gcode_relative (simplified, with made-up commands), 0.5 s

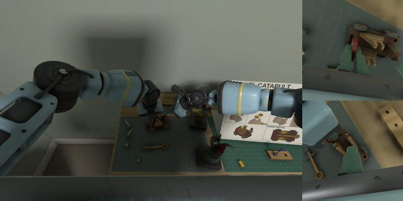R 514 -79 101, 21 61 -77, 95 -33 0, 0. L 488 2 63, -1 -1 -100, 18 -98 1, 7. Base. Camera 90 -1 642, 68 0 -73, -1 -100 0

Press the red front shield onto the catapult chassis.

T1 G91 G1 X-3.3 Y4.2 Z-7.7 A0.5 B-0.5 C0.0 S1.1
T2 G91 G1 X7.9 Y7.7 Z-10.4 A0.5 B0.0 C0.5 S0.4
